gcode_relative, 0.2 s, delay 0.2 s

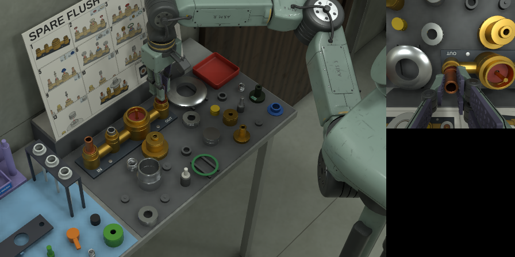R 722 72 102, 0 0 -100, -3 100 0, 17. Camera -95 815 1246, 45 -47 -76, -70 -72 4

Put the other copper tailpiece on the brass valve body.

G91 G1 X0.0 Y-0.7 Z-0.5 A0.0 B0.0 C0.0 S14.3
